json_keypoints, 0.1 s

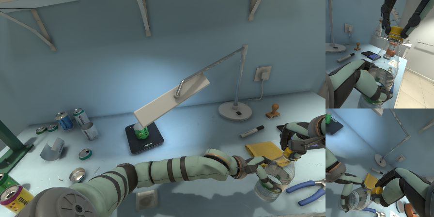R 545 44 215, 0 0 -100, 84 55 0, 20, tips 12 21 104, 17 50 104, 4 57 106. L 542 35 94, 11 -86 -50, -99 -13 1, 51, tips 13 -9 104, 17 -74 106, 4 -71 106. Camera 164 65 566, 54 63 -56, 69 -71 -14
{"right": {"points": [544.9, 44.1, 334.9, 528.4, 33.4, 214.9, 561.6, 55.0, 214.9], "thumb": [12.2, 21.3, 103.9], "index": [17.1, 50.4, 104.2], "middle": [4.1, 56.8, 105.6]}, "left": {"points": [528.6, 138.1, 154.1, 506.6, 30.2, 94.5, 577.2, 39.7, 94.0], "thumb": [12.5, -8.6, 104.3], "index": [17.1, -73.9, 106.5], "middle": [4.3, -71.0, 105.9]}}

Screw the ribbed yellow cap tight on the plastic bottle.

{"right": {"points": [546.3, 43.0, 334.3, 537.2, 38.9, 214.3, 555.4, 47.2, 214.3], "thumb": [17.5, 50.5, 92.1], "index": [16.7, 35.1, 97.9], "middle": [4.4, 42.5, 99.7]}, "left": {"points": [528.0, 139.1, 154.2, 514.0, 32.2, 94.3, 570.0, 40.0, 94.1], "thumb": [11.7, -18.0, 103.6], "index": [16.9, -71.9, 106.7], "middle": [3.6, -60.3, 103.7]}}
